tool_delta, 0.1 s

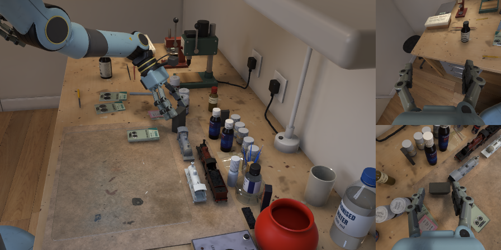R -9 531 909, 57 76 -30, -46 0 -89, 62. L -576 406 1218, 61 50 62, 52 34 -78, 104. Camera 599, 2 54 84, 100 -5 0

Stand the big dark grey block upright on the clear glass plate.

R500500517500500500500 L500500500
